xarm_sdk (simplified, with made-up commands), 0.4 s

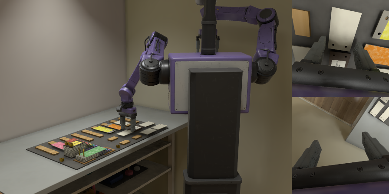R 483 -76 461, 0 0 -100, 0 100 0, 94. L 430 370 40, 0 0 -100, 63 77 0, 64. Base. Camera -1448 280 678, 97 -1 -24, -1 -100 -1
right.set_servo_cartesian([483.3, -75.6, 461.4, 180.0, 0.0, 179.9])
right.set_gripper_position(850)
left.set_servo_cartesian([430.5, 370.3, 40.2, -179.9, -0.1, 140.7])
left.set_gripper_position(579)
base.move(0.0, 0.0, 0.0)

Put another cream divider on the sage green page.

right.set_servo_cartesian([483.5, -75.6, 461.3, 180.0, 0.0, 179.9])
left.set_servo_cartesian([430.1, 370.4, 26.8, -179.9, -0.1, 140.7])
